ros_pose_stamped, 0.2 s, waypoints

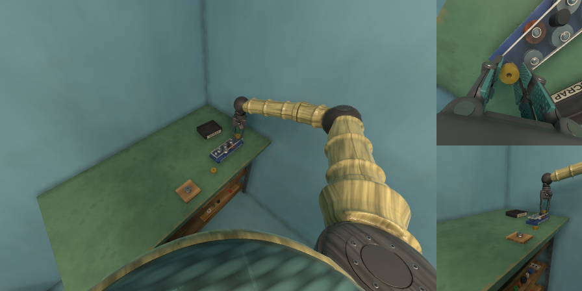R 835 -455 72, 0 0 -100, 61 79 0, 31. Base. Camera 125 -31 844, 63 -26 -73, -37 -93 0
pose: {position: {x: 0.8349, y: -0.4553, z: 0.0719}, orientation: {x: 0.323, y: 0.947, z: 0.001, w: 0.000}}
gripper: {position: 0.0307}
base: {forward: 0.0000, left: 0.0000, turn_left: 0.000}

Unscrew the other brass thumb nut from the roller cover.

pose: {position: {x: 0.8349, y: -0.4541, z: 0.0712}, orientation: {x: 0.100, y: 0.995, z: 0.001, w: 0.000}}
gripper: {position: 0.0201}
